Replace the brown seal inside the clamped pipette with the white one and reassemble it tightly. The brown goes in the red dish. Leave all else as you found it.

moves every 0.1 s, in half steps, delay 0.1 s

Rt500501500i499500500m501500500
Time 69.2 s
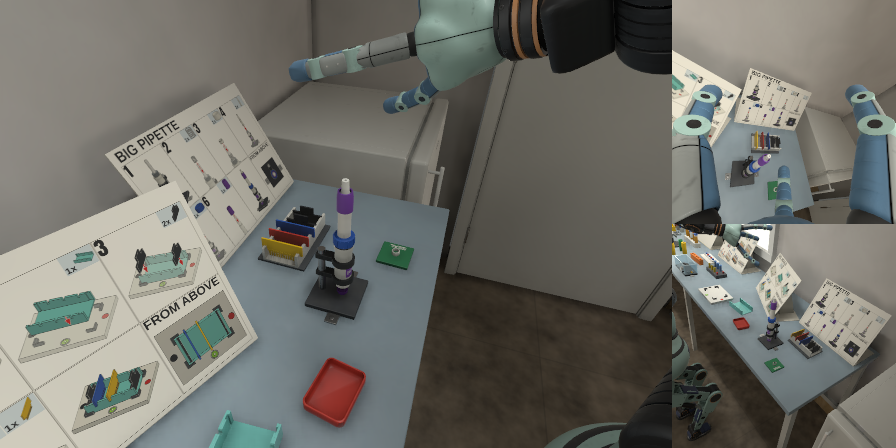C538 R502526357427529562564494577142t500418647i571541647m429541647e600506248

R500504500497502497500t500512500i490494500m510494500
R497508501494506493500
R497510503493508492500t500511499i491495499m509495499
R497508503493510492500t500507499i491495499m509495499
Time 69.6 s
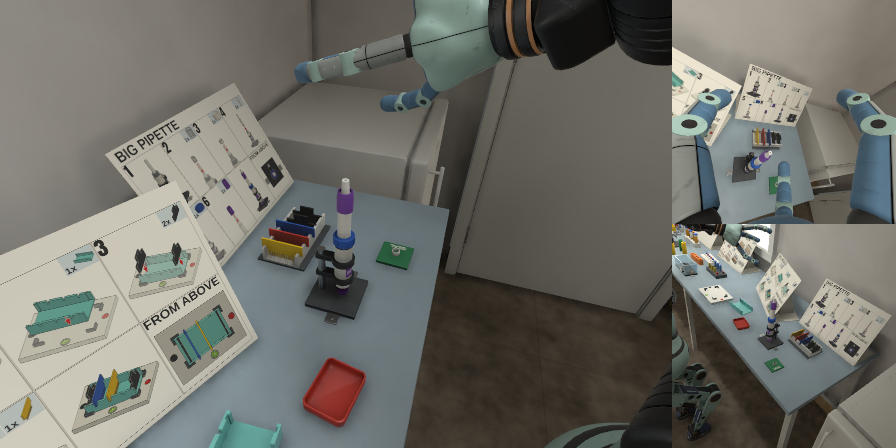C538 R501528357431534563566494575123t500430647i561535647m439535647e602505251

R497506503493510490500t500506500i490495500m510495500
R497508505492512490500t500505500i490494500m510494500
R494516508487518485500t500506500i489494500m511494500
R489522510481526480500t500507500i490494500m510494500
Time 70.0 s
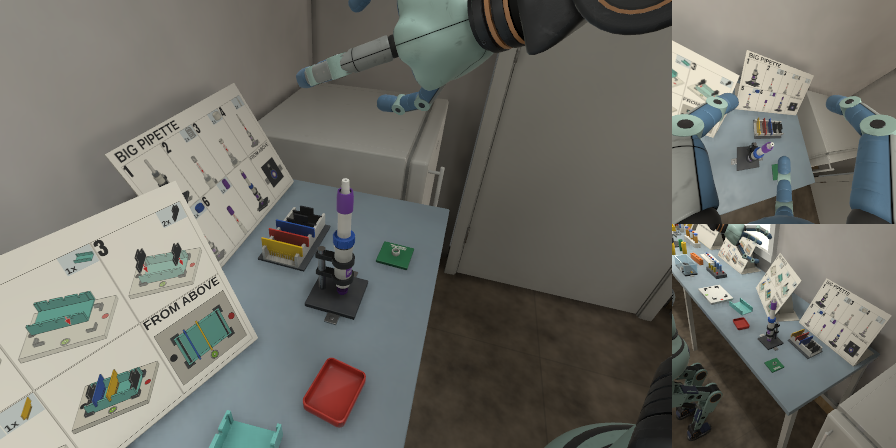C538 R500531357440545566571493570101t500437647i549529647m451529647e605502260

R485526517473536477500t500508500i490494500m510494500
R482536525466546473500t500508500i491495500m509495500
R480546528460552473500t500508500i496497500m504497500
R481552533454556475500t500509500i497498500m503498500
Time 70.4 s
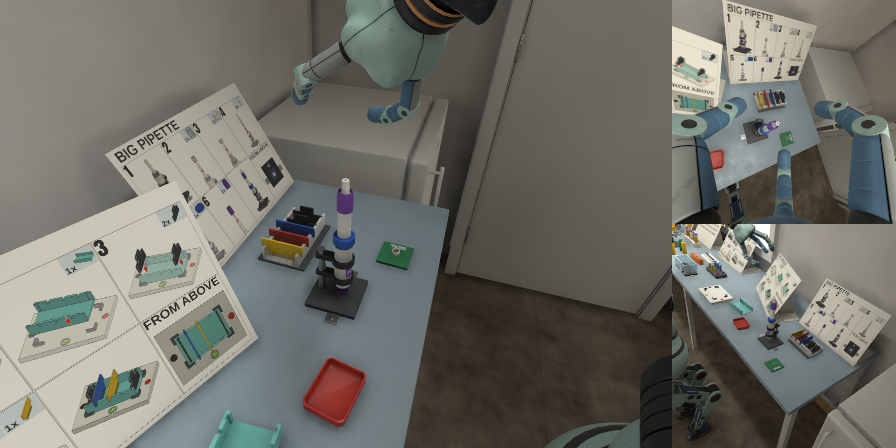C538 R497539362472570566589492546079t500447646i539523647m461523647e591496279

R485554537453554478500t500510500
R489558543451554482500t500503500i493496499m507496499
R494558548449552486500t500513498i480488495m520488495
R496562551447552487500t500506499i493496499m507496499
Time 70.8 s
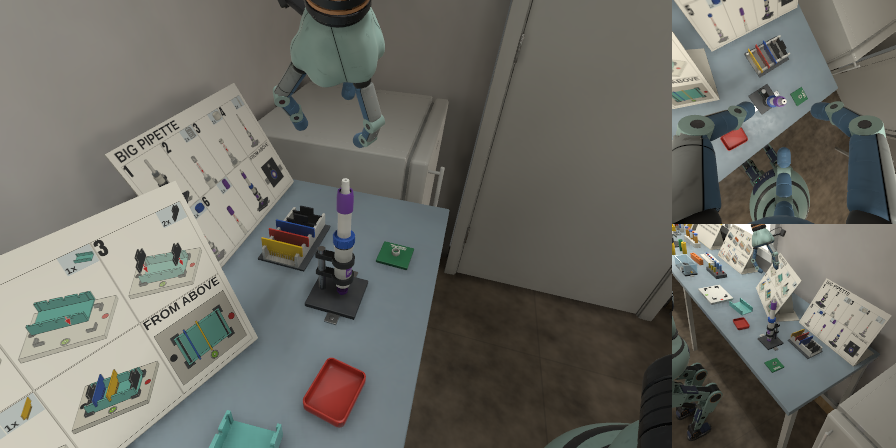C538 R496550369503590544599490514068t500455647i535520646m465520646e569495290

R498566552448548489500t500501500i505503501m495503501
R502572549451542491500
R504568539463532494500t500496501
R503554521479518497500
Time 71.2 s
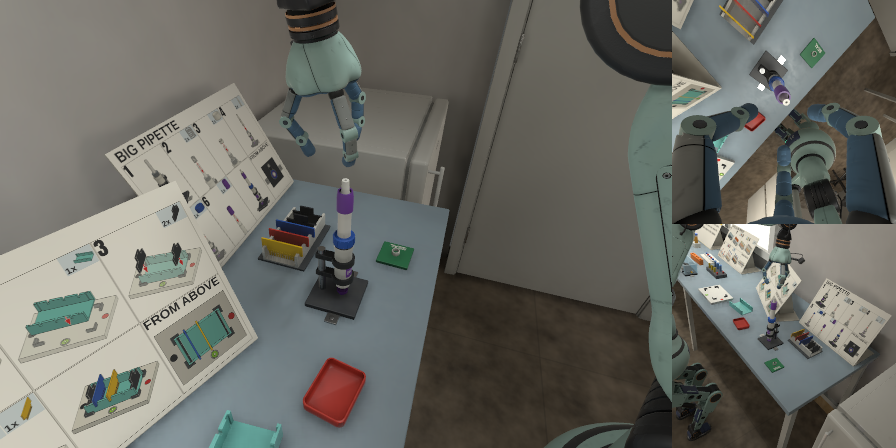C538 R496567380520598500597481483067t500458646i536520646m464520646e544507316

R503534508492508498500
R502512501498502499500
R500502500
hold
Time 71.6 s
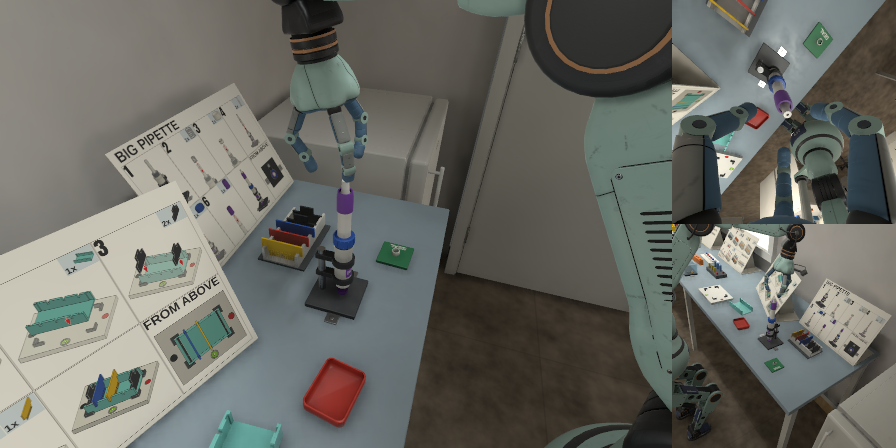C538 R497572381520598496596479480069t500457647i537521647m463521647e543508319

hold
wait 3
R497520501500500496500
R494542504498500490500t500505500i496498500m504498500
R490564507497500483500t500506499i493496499m507496499
